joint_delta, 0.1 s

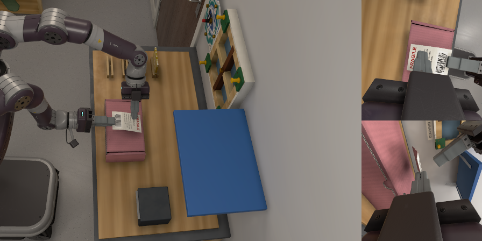R joints -45 20 63 86 41 -76 -98, 495 40 988, 99 8 -11, 11 2 99, 0. L joints -2 35 26 57 -143 -63 79, 575 53 1029, 5 -54 -84, -100 -9 0, 0. Torso joints 715. Base. Camera 489 -639 2265, 18 47 -86, 98 -3 19

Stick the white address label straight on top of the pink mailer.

R497526498484509513504499 L500525507491508518485500 B500500500
